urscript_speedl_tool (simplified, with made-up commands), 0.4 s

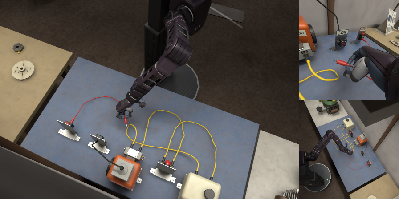R -99 1103 404, 7 91 -42, -99 1 -15, 0, tips 15 29 91, 16 45 92, 5 37 57, -9 35 50, -18 34 46. Base. Camera 1197, 2 91 42, 100 -2 0

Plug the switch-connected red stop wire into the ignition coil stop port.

speedl(in_tool([-0.007, 0.120, 0.039, -0.29, -0.02, 0.62]), a=5)
rq_move(255)
set_thumb([0.000, 0.000, 0.000])
set_index([0.000, 0.000, 0.000])
set_middle([0.000, 0.000, 0.000])
set_ring([0.000, 0.000, 0.000])
set_little([0.000, 0.000, 0.000])
set_base([0.000, 0.000, 0.000])
